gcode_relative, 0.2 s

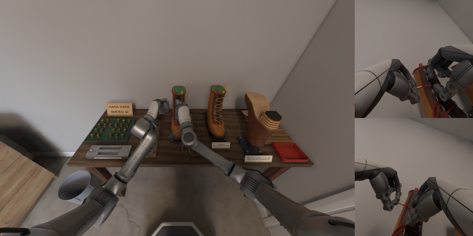R 721 6 185, 91 27 -31, 33 -3 94, 6, tips 17 34 123, 18 67 124, 7 47 80, -11 44 71. L 741 57 181, 70 -60 -40, -50 -1 -87, 0, tips 18 -42 122, 20 -56 123, 7 -48 69, -11 -46 61. Base. Head 0 42. Camera 139 0 619, 74 0 -67, 0 -100 0

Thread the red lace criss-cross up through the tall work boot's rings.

T1 G91 G1 X-3.1 Y13.7 Z3.7 A-3.2 B6.5 C3.6 S5.6
T2 G91 G1 X-9.0 Y19.6 Z2.4 A2.5 B3.7 C3.5 S0.0
T2 M100 (middle) 0.0 0.1 -1.0
T2 M100 (ring) 0.0 -1.0 0.1
